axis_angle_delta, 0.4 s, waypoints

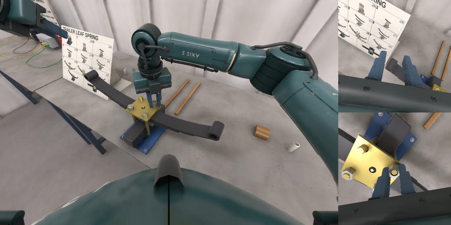R 447 51 155, 0 0 -100, 31 -95 0, 18. L 543 334 351, 74 -14 -66, -18 -98 0, 32. Base. Head 0 48. Camera 107 0 480, 67 0 -74, 0 -100 0

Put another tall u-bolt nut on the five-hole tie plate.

right position: 0.2 0.2 -0.2; rotation: 0.00 -0.01 -1.00 49.8; gripper: 0.1
left position: 0.1 0.0 0.0
base: 0.0 0.0 0.0
head: 0.0 -0.1
